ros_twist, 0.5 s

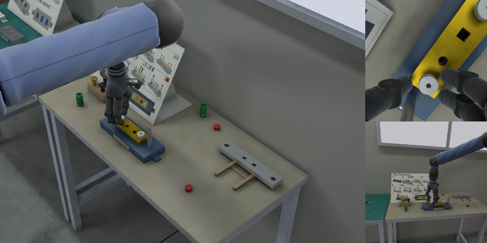R 811 -221 70, 0 -1 -100, -99 -14 0, 34, tips 0 -29 176, 15 27 178, -15 28 178. Base. Camera -422 -1036 1221, 71 33 -63, 42 -91 0

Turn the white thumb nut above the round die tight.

twist: {linear: {x: 0.002, y: -0.002, z: -0.001}, angular: {x: 0.00, y: 0.00, z: -0.70}}
gripper: {position: 0.034}
thumb: {thumb_x: 0.000, thumb_y: 0.000, thumb_z: 0.000}
index: {index_x: 0.000, index_y: 0.000, index_z: 0.000}
middle: {middle_x: 0.000, middle_y: 0.000, middle_z: 0.000}
cmd_vel: {linear: {x: 0.000, y: 0.000}, angular: {z: 0.000}}
